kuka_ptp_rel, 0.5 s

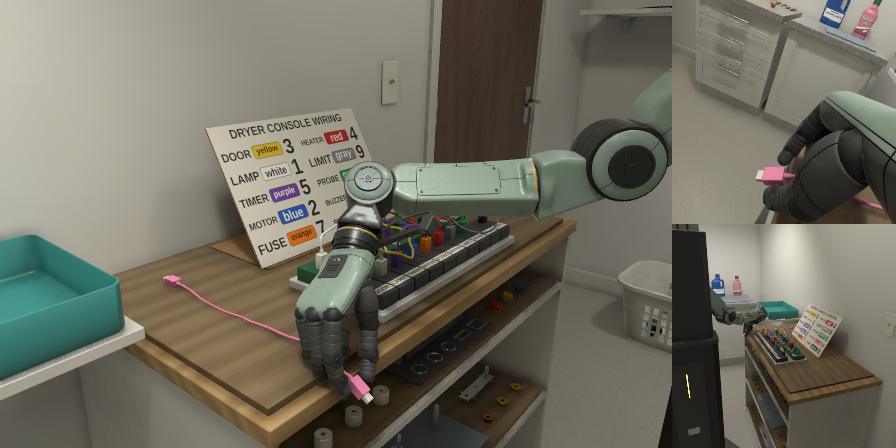R joints 56 37 51 45 -77 -56, 568 -423 856, 10 30 -95, 100 -2 10, 15, tips 20 32 149, 21 81 150, 8 52 90, -14 49 80. Torso joints 697. Base. Camera 1053 -57 1267, -73 -60 -32, -63 78 0

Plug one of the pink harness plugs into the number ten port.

GRIP(0.0)
SET_thumb({thumb_x 0.4, thumb_y 11.1, thumb_z 0.1})
SET_index({index_x 1.2, index_y -11.2, index_z 0.1})
